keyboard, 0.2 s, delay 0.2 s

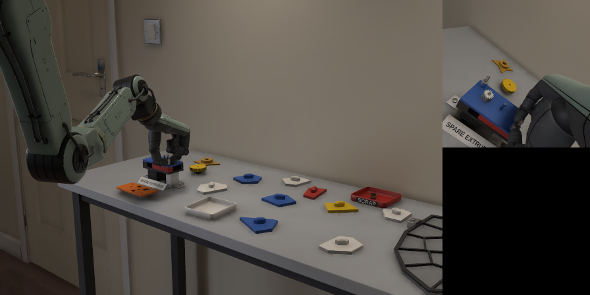R -144 435 1562, 5 100 5, 68 -7 73, 3, tips 23 40 129, 24 68 131, 8 54 75, -14 52 67. Camera 499, 0 24 97, 100 1 0

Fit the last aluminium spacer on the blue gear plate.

> r4 z6 thumb 0 -5 0 index -1 6 0 middle 0 0 1 ring 0 -1 2
